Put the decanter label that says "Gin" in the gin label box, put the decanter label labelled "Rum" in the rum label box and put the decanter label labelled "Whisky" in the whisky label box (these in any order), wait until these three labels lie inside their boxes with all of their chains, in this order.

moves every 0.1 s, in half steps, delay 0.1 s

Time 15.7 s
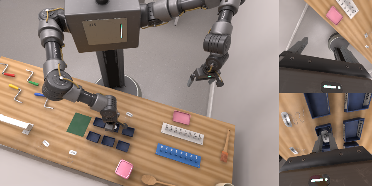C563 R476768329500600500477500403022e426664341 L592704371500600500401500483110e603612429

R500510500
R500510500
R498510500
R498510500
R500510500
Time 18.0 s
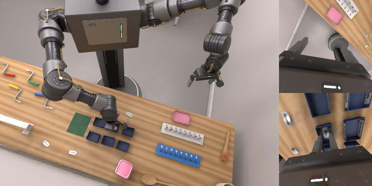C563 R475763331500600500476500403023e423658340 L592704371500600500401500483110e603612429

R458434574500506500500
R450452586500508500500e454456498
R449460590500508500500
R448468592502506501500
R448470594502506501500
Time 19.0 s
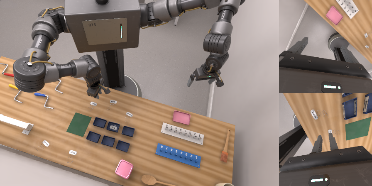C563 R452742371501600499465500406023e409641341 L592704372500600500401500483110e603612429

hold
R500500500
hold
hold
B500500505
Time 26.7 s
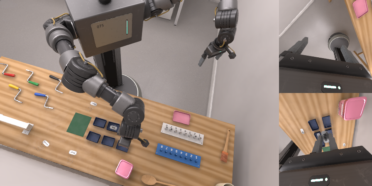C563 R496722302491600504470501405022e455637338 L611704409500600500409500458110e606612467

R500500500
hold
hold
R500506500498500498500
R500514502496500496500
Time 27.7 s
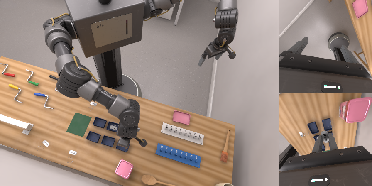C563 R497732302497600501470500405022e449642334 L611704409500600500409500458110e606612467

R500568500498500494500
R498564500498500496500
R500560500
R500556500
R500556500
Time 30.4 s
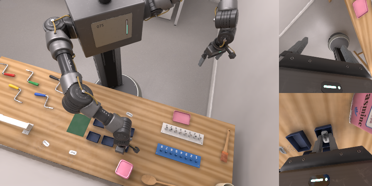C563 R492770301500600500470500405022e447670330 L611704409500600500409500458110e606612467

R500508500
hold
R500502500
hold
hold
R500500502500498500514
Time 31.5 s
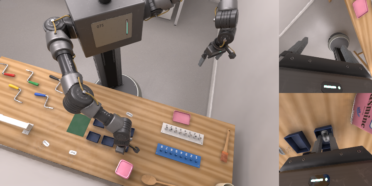C563 R492772301500600500471500404023e447671330 L611704409500600500409500458110e606612467

R500500500
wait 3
R498486500500502500500
R496466500500506498500
R482434499500508498500
R462414503500508500500
R432424503500508500500
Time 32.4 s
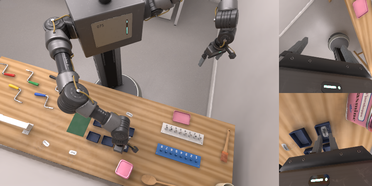C563 R489760301500600500466500406023e440661327 L611704409500600500409500458110e606612467

R406448504502510500500
R388472504502510500500
R384484502502510500500
R384492504502510500500
R386494506500510502500
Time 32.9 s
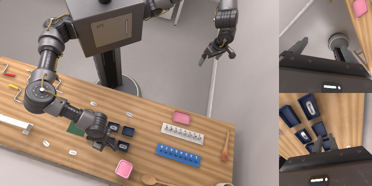C563 R462752301501600500458500409023e412653323 L611704409500600500409500458110e606612467

R386496506500510502500e394484508
R386496506500510500500
R384494504502510500500
R386496504502510500500e391514524
R384496504500510500500
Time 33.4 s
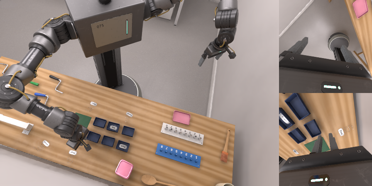C563 R432751302501600500450500413023e384652327 L611704409500600500409500458110e606612467

R384498506500510500500
R388496504500508502500
R386496506502508502500
R386500506500510500500
R384506504500510500500
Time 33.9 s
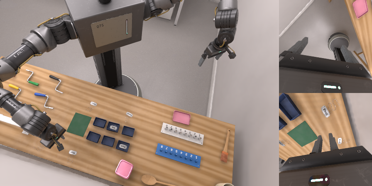C563 R403750304501600500443500418023e359655338 L611704409500600500409500458110e606612467

R388518504500508500500
R394526504500506502500
R422530503
R456524500
R482514499500500500500
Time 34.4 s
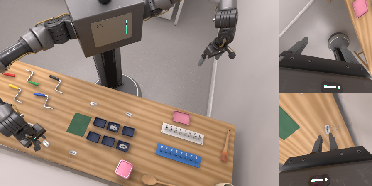C563 R380756304500600500440500420023e346660347 L610704409500600500409500458110e606612467

hold
hold
hold
hold
hold
R502500500
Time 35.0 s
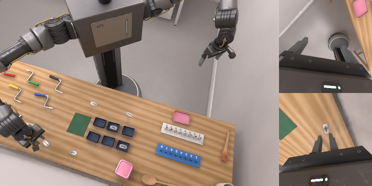C563 R380757304500600500440500420023e346660347 L611704409500600500409500458110e606612467

hold
hold
hold
R500510498500500500511
R500522498
R502536496e506522492
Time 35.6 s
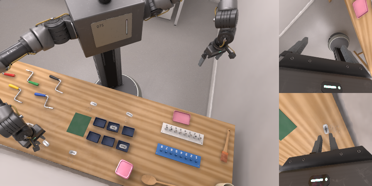C563 R380759304500600500440500420028e347661347 L611704409500600500409500458110e606612467

R500544496e506532492
R500550496
R500548498
R500542500
R500532500
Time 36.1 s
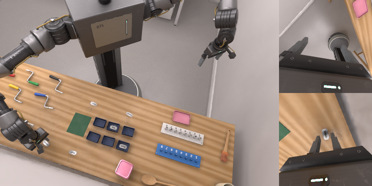C563 R380771303500600500440500420034e349667344 L611704409500600500409500458110e606612467

R500522500
R500514500
hold
hold
hold
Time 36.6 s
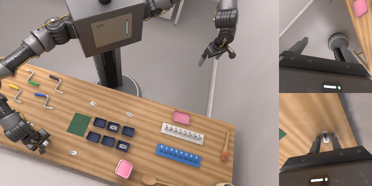C563 R380774303500600500440500420034e350669344 L611704409500600500409500458110e606612467

R500502500
hold
R500502500500500500483
hold
R500502502502500500500
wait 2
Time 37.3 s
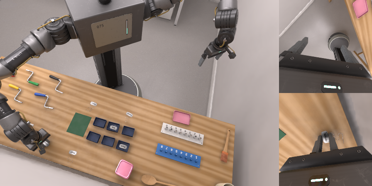C563 R380774303500600500440500420022e350669343 L611704409500600500409500458110e606612467

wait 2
R500486502
R500466502500496500500
R502430502500494500500
R502402506500492500500
R504386510502492500500
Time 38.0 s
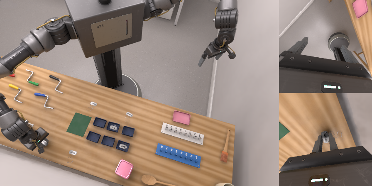C563 R380764304500600500442500418022e346664347 L611704409500600500409500458110e606612467

R506386510502490500500e487456516
R510386508502490502500e494454510
R512386506502492502500e504446504
R528394505504492504500e516436495
R548402504504490504500e533426485
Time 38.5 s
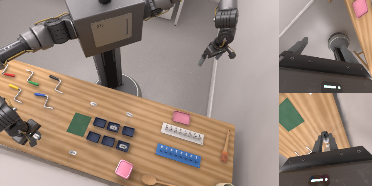C563 R382735306500600500449500414022e345652349 L611704409500600500409500458110e606612467

R576426505502490504500e555422472
R598454504502492504500e569428465
R610478504502492502500e582446457
R614492502502490502500
R614500502502490500500
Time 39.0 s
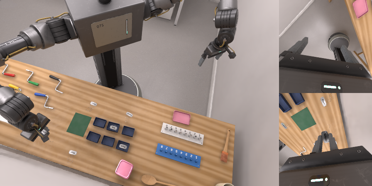C563 R402722307496600501455500411022e358638342 L611704409500600500409500458110e606612467

R612502502502490500500
R614500502502492500500
R614500502500492502500
R614502504500490502500e607484474
R614502502500490502500e611490478
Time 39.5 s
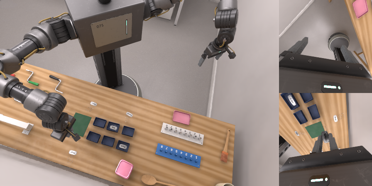C563 R434722307494600502464500407022e389633331 L611704409500600500409500458110e606612467

R614500502502492502500e613494484
R612500502502492502500
R606500502500490502500
R596502502500490502500
R580502503500492502500
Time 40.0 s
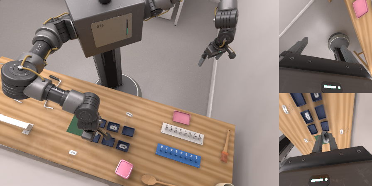C563 R462722308491600503471500404022e417632328 L611704409500600500409500458110e606612467

R564500502
R540500502500498500500
R524500501
R510500500
hold
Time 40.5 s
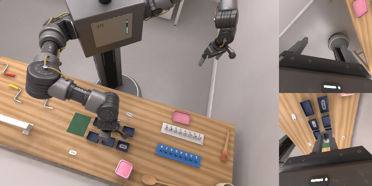C563 R475722308490599503474500403022e428633330 L611704409500600500409500458110e606612467

hold
hold
hold
hold
hold
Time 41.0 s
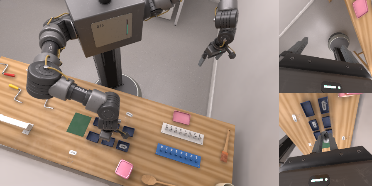C563 R475722308490599503474500403022e428633330 L611704409500600500409500458110e606612467

hold
R498500500
hold
R498504500498500498500
R500510502498500494500
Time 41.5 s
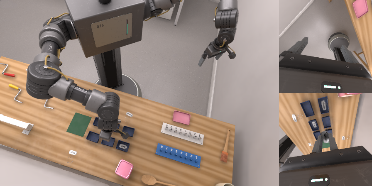C563 R475722308490600503474500403022e427633329 L611704409500600500409500458110e606612467

R500520504498498492500
R498528504498498494500
R498542502498500494500
R500556502498500492500
R500564502498500492500
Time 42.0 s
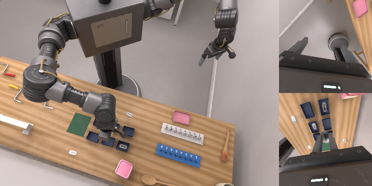C563 R475730309496600501475500403022e423639327 L611704409500600500409500458110e606612467

R498568502498500494500
R498566500498500496500
R500560500
R500556500
R500556500
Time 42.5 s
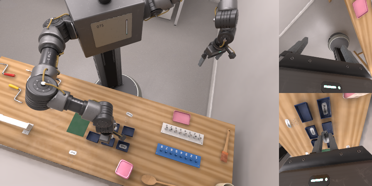C563 R474746309500600500475500403022e422650324 L611704409500600500409500458110e606612467

R492558498e504532496
R486556495
R482552493
R482548493
R486536495
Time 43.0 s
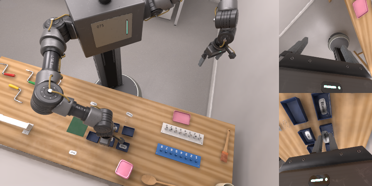C563 R472761308500600500475500403022e422659323 L611704409500600500409500458110e606612467

R490526498
hold
R498504500
hold
hold
R500502500
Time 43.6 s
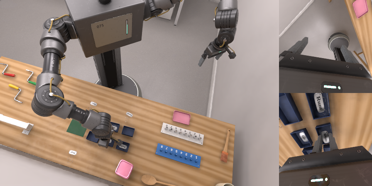C563 R470765307500600500475500403022e421661323 L611704409500600500409500458110e606612467

R502504500
R502506500500498500500
R500508500
R500510500
R500512500
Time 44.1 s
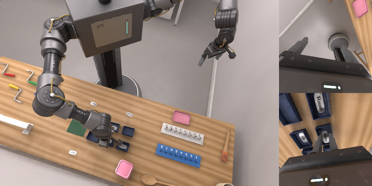C563 R470767307500600500476500403022e422663323 L611704409500600500409500458110e606612467

R500510500
R500510500
R500510502
R500512502
R500512500
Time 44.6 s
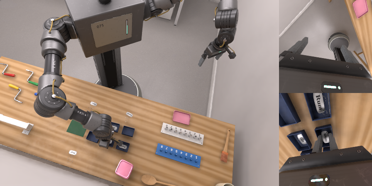C563 R470770308500600500476500403022e423665323 L611704409500600500409500458110e606612467

R500510500
R500508500
hold
hold
hold
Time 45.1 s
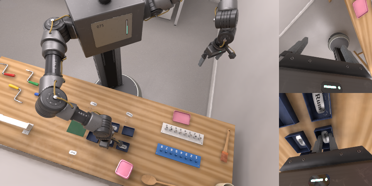C563 R470772308500600500476500403022e423666323 L611704409500600500409500458110e606612467

R500500500500500500514
hold
hold
R500500500500500500496
hold
hold
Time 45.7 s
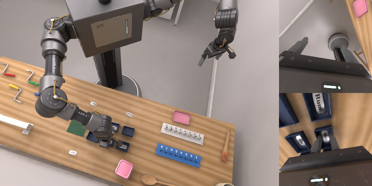C563 R470772307500600500476500403027e423666323 L611704409500600500409500458110e606612467

hold
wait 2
R498484500
R498462500
R500426500
R500408502502500500500
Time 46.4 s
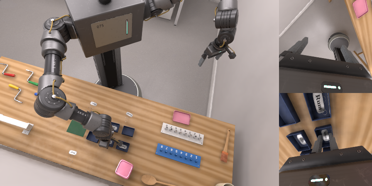C563 R470767307500600500476500403023e421661323 L611704409500600500409500458110e606612467

R500430500
hold
R500498500
hold
hold
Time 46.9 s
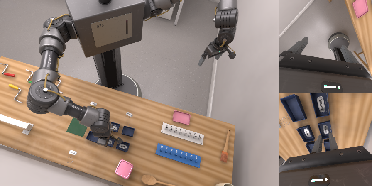C563 R470756307500600501476501403023e420655323 L611704409500600500409500458110e606612467

R488494506498500500537
R474486511
R453472520
R435458528
R425446531e418452509
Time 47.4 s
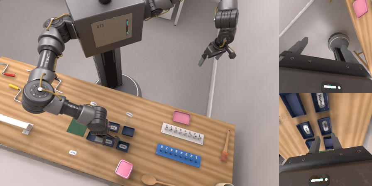C563 R466753310500600500476500403044e414653323 L611704409500600500409500458110e606612467

R425442531
R429440531
R433442529
R449454522
R465472515
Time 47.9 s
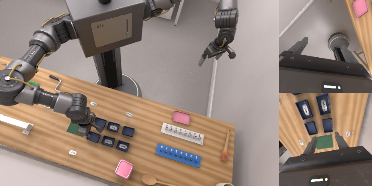C563 R446737318500600499476499403060e390641328 L611704409500600500409500458110e606612467

R484488507
hold
hold
hold
hold
